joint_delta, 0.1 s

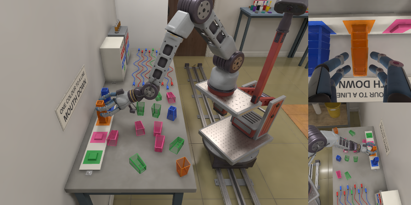R joints -4 40 112 -135 46 68, 1007 -82 100, 80 -46 -38, 49 87 -1, 51, tips 19 -34 147, 18 34 147, -18 32 147, -18 -32 147. Torso joints 382. Base. Camera 1152 667 680, -39 -69 -61, -87 50 0

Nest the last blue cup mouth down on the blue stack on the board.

R499493504504498496508t500496500i500504500m500505500r500495500 B500500500
